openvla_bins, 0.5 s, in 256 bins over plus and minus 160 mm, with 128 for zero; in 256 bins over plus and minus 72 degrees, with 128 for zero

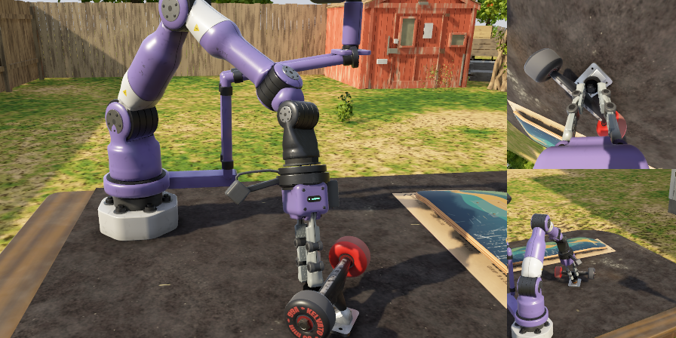R 74 137 602, 7 100 -2, -27 4 96, 20. Camera 371, 0 -95 -30

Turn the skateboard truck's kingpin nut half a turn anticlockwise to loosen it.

128 127 128 135 154 133 62
